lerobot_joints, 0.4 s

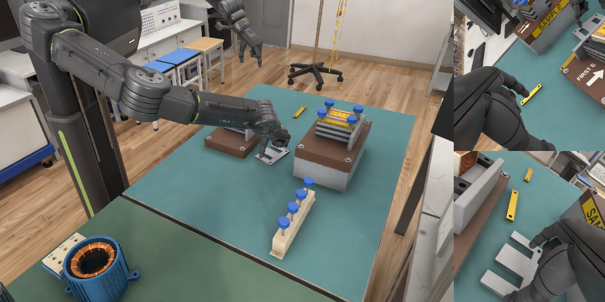R joints 71 20 -97 57 113 -40 -37, 589 -29 36, -14 8 -99, 48 88 0, 47, tips 13 -1 104, 13 79 106, 5 37 62, -8 34 56, -18 33 50. L joints 105 82 -118 125 65 -44 31, 453 290 182, 0 0 -100, -93 38 0, 46, tips 12 1 104, 13 -79 105, 5 -37 62, -9 -34 55, -18 -33 50. Torso joints 740. Base. Camera 708 -842 617, -25 77 -58, 96 28 -3
{"right_j1.pos": 70.8, "right_j2.pos": 19.8, "right_j3.pos": -97.2, "right_j4.pos": 57.4, "right_j5.pos": 113.2, "right_j6.pos": -39.8, "right_j7.pos": -37.4, "right_grip.pos": 58, "right_thumb_x.pos": 13.1, "right_thumb_y.pos": -1.4, "right_thumb_z.pos": 104.3, "right_index_x.pos": 13.0, "right_index_y.pos": 79.1, "right_index_z.pos": 105.7, "right_middle_x.pos": 5.0, "right_middle_y.pos": 36.6, "right_middle_z.pos": 62.3, "right_ring_x.pos": -8.2, "right_ring_y.pos": 34.1, "right_ring_z.pos": 55.9, "right_little_x.pos": -18.2, "right_little_y.pos": 32.8, "right_little_z.pos": 49.8, "left_j1.pos": 105.0, "left_j2.pos": 82.3, "left_j3.pos": -118.3, "left_j4.pos": 125.4, "left_j5.pos": 65.2, "left_j6.pos": -44.1, "left_j7.pos": 30.7, "left_grip.pos": 58, "left_thumb_x.pos": 12.5, "left_thumb_y.pos": 1.0, "left_thumb_z.pos": 104.2, "left_index_x.pos": 12.7, "left_index_y.pos": -79.1, "left_index_z.pos": 105.3, "left_middle_x.pos": 5.4, "left_middle_y.pos": -36.8, "left_middle_z.pos": 62.5, "left_ring_x.pos": -8.6, "left_ring_y.pos": -34.4, "left_ring_z.pos": 55.0, "left_little_x.pos": -18.2, "left_little_y.pos": -32.8, "left_little_z.pos": 50.0, "t1.pos": 740.1, "forward.pos": 0.0, "left.pos": 0.0, "turn_left.pos": 0.0}

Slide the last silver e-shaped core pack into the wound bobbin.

{"right_j1.pos": 70.5, "right_j2.pos": 19.7, "right_j3.pos": -97.2, "right_j4.pos": 57.0, "right_j5.pos": 113.0, "right_j6.pos": -39.4, "right_j7.pos": -37.7, "right_grip.pos": 58, "right_thumb_x.pos": 13.1, "right_thumb_y.pos": -1.3, "right_thumb_z.pos": 104.3, "right_index_x.pos": 13.1, "right_index_y.pos": 79.2, "right_index_z.pos": 105.6, "right_middle_x.pos": 5.0, "right_middle_y.pos": 36.7, "right_middle_z.pos": 62.4, "right_ring_x.pos": -8.2, "right_ring_y.pos": 34.1, "right_ring_z.pos": 56.0, "right_little_x.pos": -18.0, "right_little_y.pos": 32.8, "right_little_z.pos": 49.6, "left_j1.pos": 105.0, "left_j2.pos": 82.3, "left_j3.pos": -118.3, "left_j4.pos": 125.4, "left_j5.pos": 65.3, "left_j6.pos": -44.1, "left_j7.pos": 30.6, "left_grip.pos": 57, "left_thumb_x.pos": 12.8, "left_thumb_y.pos": 1.7, "left_thumb_z.pos": 104.2, "left_index_x.pos": 12.8, "left_index_y.pos": -79.0, "left_index_z.pos": 105.3, "left_middle_x.pos": 5.4, "left_middle_y.pos": -37.0, "left_middle_z.pos": 62.0, "left_ring_x.pos": -8.7, "left_ring_y.pos": -34.3, "left_ring_z.pos": 54.5, "left_little_x.pos": -17.9, "left_little_y.pos": -32.9, "left_little_z.pos": 50.1, "t1.pos": 740.1, "forward.pos": 0.2, "left.pos": -0.1, "turn_left.pos": 0.0}
